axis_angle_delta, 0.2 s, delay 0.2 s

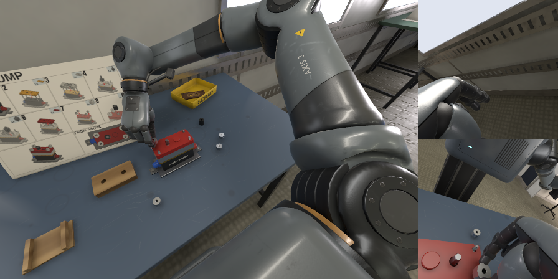R 470 -55 940, 0 -1 -100, -85 52 0, 6, tips 16 31 123, 25 61 124, 6 45 63, -14 43 57. L 312 567 1011, 0 1 -100, -70 -71 -1, 96, tips 17 13 122, 29 -106 123, 6 -107 125, -18 -107 121. Base. Camera 117 -41 1285, 57 -35 -74, -52 -85 0

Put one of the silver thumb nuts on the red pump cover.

right position: 0.3 -0.2 0.1; rotation: 0.00 -0.01 -1.00 52.4; gripper: 0.0; thumb: 0.7 2.4 -0.9; index: -0.2 -2.3 -1.1; middle: 0.0 0.0 0.0; ring: 0.0 0.0 0.0
left position: 0.0 0.0 0.0; rotation: 0.99 0.14 0.05 0.1
base: 0.0 0.0 0.0
